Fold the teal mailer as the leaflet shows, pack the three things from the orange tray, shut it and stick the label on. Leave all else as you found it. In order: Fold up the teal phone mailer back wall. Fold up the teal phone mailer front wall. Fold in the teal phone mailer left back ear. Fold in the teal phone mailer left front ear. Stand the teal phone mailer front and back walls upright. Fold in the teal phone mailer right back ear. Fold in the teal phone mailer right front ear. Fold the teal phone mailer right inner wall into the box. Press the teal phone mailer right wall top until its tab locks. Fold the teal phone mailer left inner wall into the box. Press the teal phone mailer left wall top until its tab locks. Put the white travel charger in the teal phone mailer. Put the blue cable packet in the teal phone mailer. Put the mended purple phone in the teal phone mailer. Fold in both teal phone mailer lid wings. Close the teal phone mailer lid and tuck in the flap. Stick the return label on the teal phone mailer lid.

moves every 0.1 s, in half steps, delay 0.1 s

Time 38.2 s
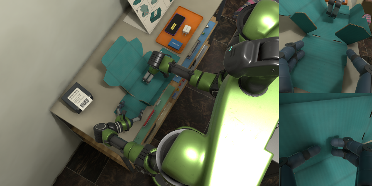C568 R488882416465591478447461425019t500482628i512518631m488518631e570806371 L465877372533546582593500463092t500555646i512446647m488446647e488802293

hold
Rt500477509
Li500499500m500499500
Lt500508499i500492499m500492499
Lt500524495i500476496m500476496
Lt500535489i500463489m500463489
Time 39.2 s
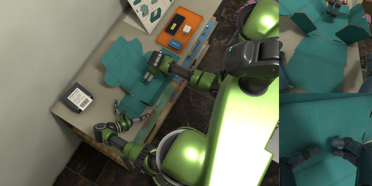C568 R488882416465591478447461425019t500482628i512518631m488518631e570806371 L464877372533547582593500463126t500600629i512402632m488402632e488802293

hold
L504502505
L513504518500504500500
L524506535500506500500
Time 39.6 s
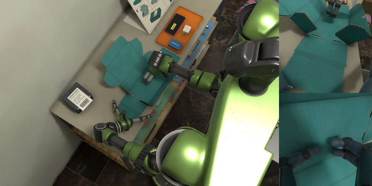C568 R488882416465591478447461425019t500482628i512518631m488518631e570806371 L465877373533547582593500462126t500603627i512398629m488398629e488802294

L535508550
L539510559
L536510560
L529508556
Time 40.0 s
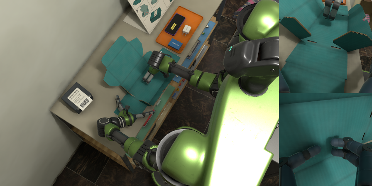C568 R488882416465591478447461425019t500482628i512518631m488518631e570806371 L470878381535547581592500460126t500603627i512398629m488398629e487800298

L515502549
L499500540
L488498535500502500500
Rt500477509 L482498534500504500500
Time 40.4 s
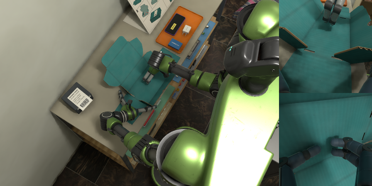C568 R488882416465591478447461425019t500482628i512518631m488518631e570806371 L471879387536547581592500460126t500604626i512398629m488398629e484798303

L487500534500508500500
L493498530500510500500
L501496528503506499500t500496504i500502502m500502502
L508492523505502498500t500495505i500503503m500503503
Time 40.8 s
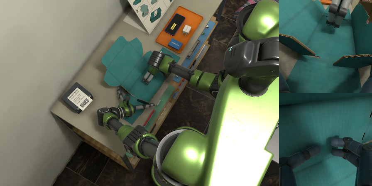C568 R488882416465591478447461425019t500482628i512518631m488518631e570806371 L470878391540546579589500455126t500605625i512398629m488398629e476792312

L519486510509506496500t500494505i500503502
L527480496509514496500
L524482493506514497500i500502501
L519486494t500499500i500504503m500501500
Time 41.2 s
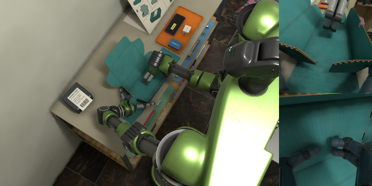C568 R488882416465591478447461425019t500482628i512518631m488518631e570806371 L473876391545541579587500451126t500600630i512399629m488401632e476792313

L510492498i500506505m500502501
Li500506505
Lt500499500i500507505m500502501
Lt500500501i500507505m500502501
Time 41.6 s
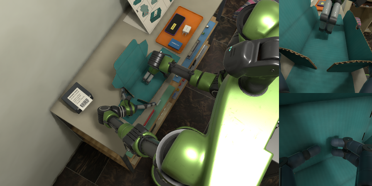C568 R488882416465591478447461425019t500482628i512518631m488518631e570806371 L474875391546541579586500450126t500598630i512401631m488403633e477793312

Lm500502501
L503500504500502500500t500499501m500502501
hold
hold
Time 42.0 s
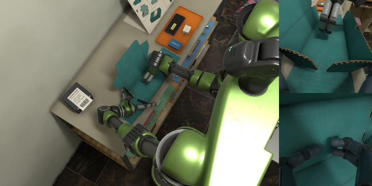C568 R488882416465591478447461425019t500482628i512518631m488518631e570806371 L474875391546540579586500449126t500599630i512403633m488406634e477793312

hold
Li500505503
hold
hold
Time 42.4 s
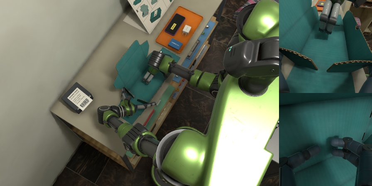C568 R488882416465591478447461425019t500482628i512518631m488518631e570806371 L474875391546540579586500449126t500598630i512405634m488406634e477792312

Lt500498501
L504500502
Lm500501500
Lt500498502i500505503m500502501
hold
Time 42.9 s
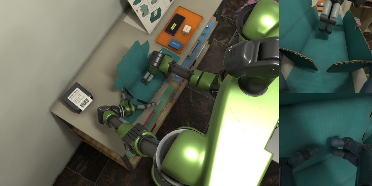C568 R488882416465591478447461425019t500482628i512518631m488518631e570806371 L474875391546540579586500449126t500597631i512406634m488406634e477793312

Lt500498502
hold
hold
Lt500498501
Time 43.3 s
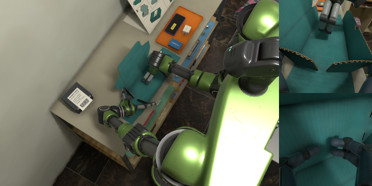C568 R488882416465591478447461425019t500482628i512518631m488518631e570806371 L474875391547540579586500449126t500596632i512407635m488408635e477793312

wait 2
Lt500498501i500504502m500501500
Li500504503
Lt500497502i500505503m500502501
Lt500496502i500506503m500503501
hold
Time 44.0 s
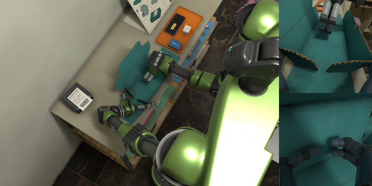C568 R488882416465591478447461425019t500482628i512518631m488518631e570806371 L474875391546540579586500449126t500595632i512408635m488409635e477793312

Lt500496503i500506504m500503502
Li500505503
Lt500497502i500506503m500502501
Lt500496502i500506503m500502501
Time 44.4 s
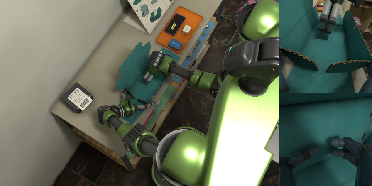C568 R488882416465591478447461425019t500482628i512518631m488518631e570806371 L474875391547540579586500449126t500592634i512411637m488412637e477793312

Lt500496502m500502501
Lt500497502i500504503
hold
Li500505503
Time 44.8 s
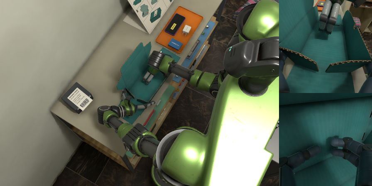C568 R488882416465591478447461425019t500482628i512518631m488518631e570806371 L474875391547540579586500449126t500590635i512413638m488414638e477793312

hold
hold
Rt500476509
hold
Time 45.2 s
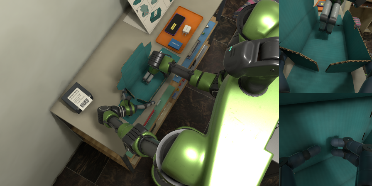C568 R488882416465591478447461425019t500482628i512518631m488518631e570806371 L474875391546540579586500449126t500590635i512414638m488414638e477793312

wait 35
Lt500499501i500502501
Lt500499500i500501500
Lt500501499i500499499m500499499
L503500504t500502499i500498499m500498499
Lt500502499m500498498
hold
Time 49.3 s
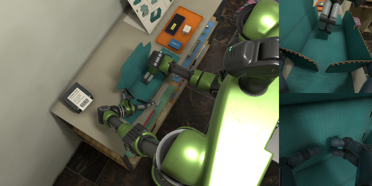C568 R488882416465591478447461425019t500482628i512518631m488518631e570806371 L474875391547541579586500449126t500593634i512411636m488413637e477793312

Li500498499m500503503
Lm500507506
hold
Lm500510507
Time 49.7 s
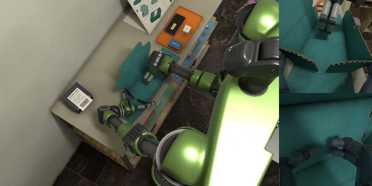C568 R488882416465591478447461425019t500482628i512518631m488518631e570806371 L474875391547540579586500449126t500593633i512409635m488415640e477793312

Lt500491505i500507504m500504501
Lt500479511i500515508m500513505
Lt500468513i500524510m500522507
Lm500522507
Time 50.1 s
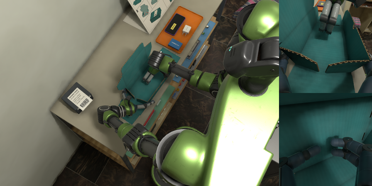C568 R488882416465591478447461425019t500482628i512518631m488518631e570806371 L474874391547540579586500449126t500578641i512420641m488423643e477793312

Lt500468510i500530511m500536509
Lt500459507i500534508m500544505
Lm500544504
hold
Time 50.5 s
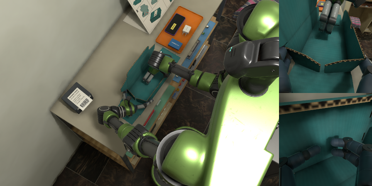C568 R488882416465591478447461425019t500482628i512518631m488518631e570806371 L474874390546540579586500449126t500575643i512426644m488426644e477793311

Lm500540504
hold
hold
Lm500542505
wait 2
R507496495
R510468498496498503500t500475508i500501500m500501500 Lt500461506m500543505
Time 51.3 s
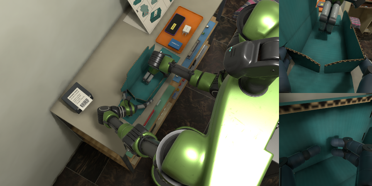C568 R488882416465591478447461425019t500482628i512518631m488518631e570806371 L474874391547540579586500449126t500574643i512426643m488426644e477793312

R515440510496484516500
R523420526497468532500t500480504i500503500m500503500 L503502504t500462506i500531506m500546504
R527406539498456546500t500494500 L504502500
R526400545500452552500t500500501i500501499m500501499
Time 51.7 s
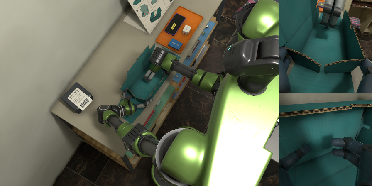C568 R489873418459587472458455421045t500458636i512520631m488520631e575806367 L474874392547540579586500449126t500574642i512427644m488426644e478793311

R507402551502460544500t500514498i500495498m500495498
R483412557502472530500t500511494i500501500m500501500 Lm500543504
R461432561t500513494
R448454560t500508495 Lt500463506m500545504
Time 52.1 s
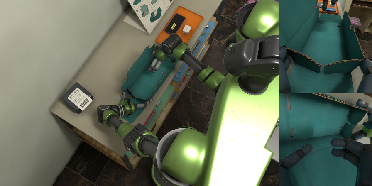C568 R490858425448577463486449415033t500469633i512519630m488519630e573806368 L474874392547540579586501449126t500574643i512427644m488426644e478793311

R446476555t500507498
R453488550t500506497i500497499m500497499
R482496538t500510495i500492497m500492497
R518500530t500511494i500491496m500491496
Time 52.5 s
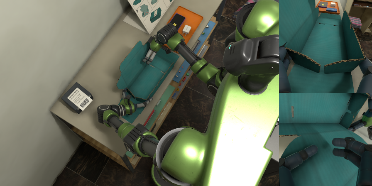C568 R482854434447576462488449415024t500478628i512520630m488520630e566806376 L473874392545540580587500450126t500573643i512426643m488426643e478794311

R563510527t500505497i500495498m500495498
R591518528t500495502i500505501m500505501
R598530534t500488505i500511503m500511503 Lt500465506i500530507m500547505
R589536538t500491505i500508503m500508503 L507504490
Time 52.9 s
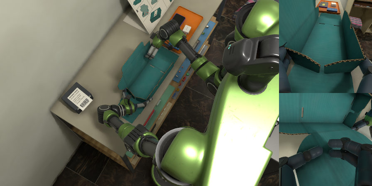C568 R491855439447576462488449415016t500483625i512516628m488516628e568806374 L473874392545540579587501450126t500574643i512427643m488426643e478794311

R579542539t500490503i500510502m500510502 L500504482
R570544539 L494504472
R550532529 L488504459498500499500
L481504451498498499500t500465506m500548504
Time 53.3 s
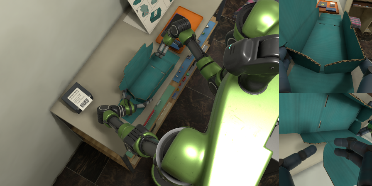C568 R503862445447576462488449415037t500472629i512526631m488526631e569806374 L473874390546540579586501449126t500574642i512427643m488426644e478794309

L477504445
L476506442498496499500
L476506439
L474506439498496499500
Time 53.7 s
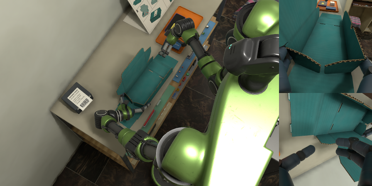C568 R505863447447576462488449415040t500471629i512528631m488528631e569806374 L469874383545541579587501450126t500574642i512427644m488427644e480797303

L472506438498496499500t500465506i500528506m500549504
L474506439
L480506449498496499500
L487506461
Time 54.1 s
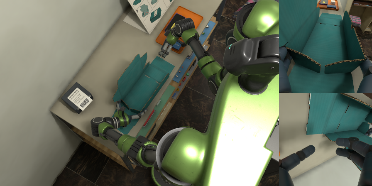C568 R505863447447576462488449415040t500471629i512528631m488528631e569806374 L465874375544541580587501451126t500575642i512428644m488427644e481799298

L493506476t500466507i500526506
hold
hold
L502504492t500467507i500525506
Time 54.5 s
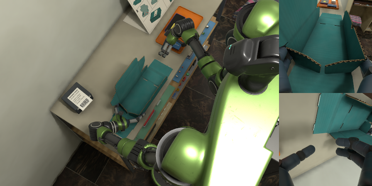C568 R505863447447576462488449415040t500471629i512528631m488528631e569806374 L463874371543541580588501452126t500575642i512428644m488427644e481799297

hold
hold
hold
R489498474494478506500t500498500i500503500m500503500 L501508494
R477498449489456512500t500496500i500504500m500504500 L501510494
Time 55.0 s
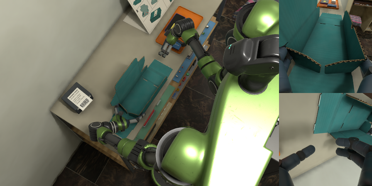C568 R505863447447576462488449415040t500471629i512528631m488528631e569806375 L463874371543541580588501452126t500575642i512428644m488427644e481799297

R465496429482438517500t500496501i500505501m500505501
R460498422481432519500t500496502 Lm500550504
R452504432482436517500t500497503i500503503m500503503
R447516447483444516500
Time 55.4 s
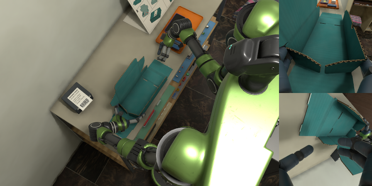C568 R500863436457568441518442421049t500466631i512532632m488532632e566805379 L463874371543541580588501452126t500576642i512428644m488428644e481799297

R432538475488462510500
R420556494 Lt500466507i500526506m500551503
R423550484498492504500
R439534461
